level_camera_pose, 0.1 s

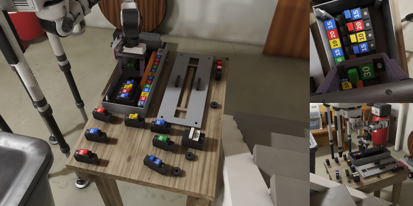R -122 746 851, -6 97 -22, -97 0 24, 75. Base. Camera 856, -3 74 67, 100 4 0
R469687463494597478403500524075 B500500500

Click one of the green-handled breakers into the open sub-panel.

R469690463495597477403500524065
